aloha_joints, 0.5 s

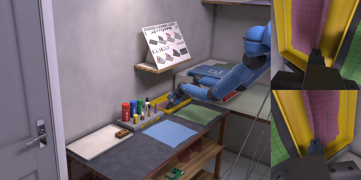R joints -4 28 63 -2 -60 -86, 713 -179 26, 51 0 -86, 86 0 51, 3. L joints -20 35 51 -12 -58 -66, 712 28 25, 51 0 -86, -86 -1 -51, 3. Torso joints 688. Base. Camera -414 1703 938, 61 -71 -36, -76 -66 0
[-0.349, 0.609, 0.896, -0.212, -1.010, -1.147, 0.03, -0.069, 0.485, 1.107, -0.035, -1.055, -1.499, 0.03, 0.688, 0.000, 0.000, 0.000]

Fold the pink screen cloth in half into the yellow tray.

[-0.355, 0.558, 0.994, -0.222, -1.026, -1.144, 0.00, -0.070, 0.438, 1.190, -0.041, -1.051, -1.497, 0.00, 0.688, 0.000, 0.000, 0.000]
